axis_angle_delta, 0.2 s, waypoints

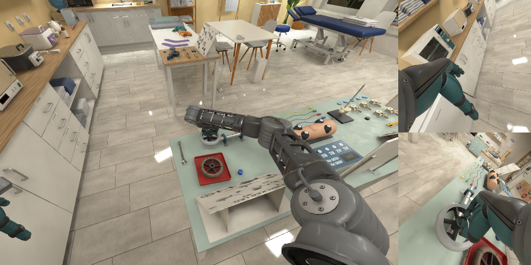R 451 -626 97, 0 -1 -100, -62 -78 1, 2, tips 17 34 106, 18 58 108, 7 45 63, -10 43 56. L 600 60 391, 0 0 -100, -100 0 0, 96, tips 15 12 123, 21 -106 124, 4 -106 125, -13 -107 122. Head -60 47. Camera 200 -69 766, 35 -59 -73, -86 -51 0

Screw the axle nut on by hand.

right position: 0.0 -0.1 -0.1; rotation: 0.06 0.04 1.00 6.8; gripper: 0.2; thumb: 0.0 -0.1 0.0; index: 0.0 0.0 0.0; middle: 0.0 0.0 0.0; ring: 0.0 0.0 0.0
left position: 0.0 0.0 0.0; rotation: -0.06 -0.02 1.00 0.1
head: 0.2 0.0
